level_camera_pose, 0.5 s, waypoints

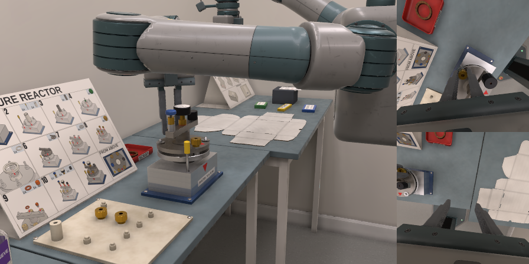R 88 145 1236, 0 100 0, 41 0 91, 70. L -78 274 1024, 1 100 -3, 98 0 21, 24. Base. Camera 414, 0 27 96, 100 2 0
R522536559500600500541500591070 L481568506501600497598500521024 B500500500

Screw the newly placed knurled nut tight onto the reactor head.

L481568506502600497575500567024
